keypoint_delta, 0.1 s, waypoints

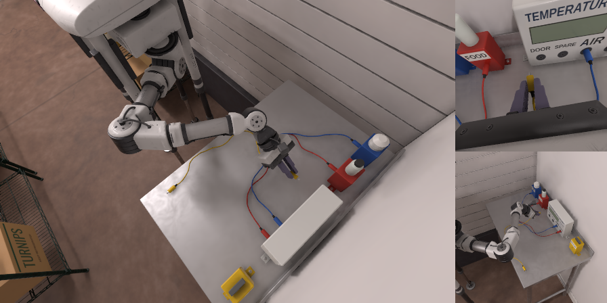R 139 719 250, 53 67 -52, -69 -2 -73, 13. Base. Camera 803, -9 90 42, 100 10 0

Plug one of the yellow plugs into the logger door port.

R511528470479498475494499497 B500500500
